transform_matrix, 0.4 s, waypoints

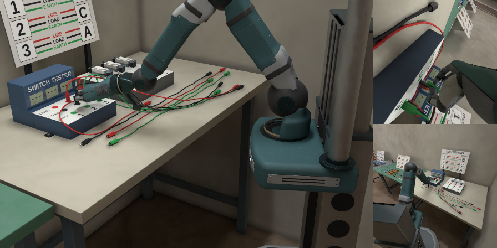R 692 -128 96, 65 -70 -31, 73 68 0, 2, tips 18 34 106, 20 56 107, 6 46 62. Base. Camera 203 1272 667, 10 -90 -43, -99 -11 -1
matrix: -0.207 0.733 0.648 0.692 0.225 0.680 -0.698 -0.128 -0.952 0.002 -0.306 0.096; gripper: 0.002; thumb: 0.018 0.034 0.106; index: 0.020 0.056 0.107; middle: 0.006 0.046 0.062
base: 0.000 0.000 0.000

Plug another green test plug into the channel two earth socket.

matrix: -0.208 0.731 0.650 0.691 0.225 0.683 -0.695 -0.128 -0.952 0.001 -0.306 0.087; gripper: 0.000; thumb: 0.020 0.041 0.104; index: 0.021 0.049 0.103
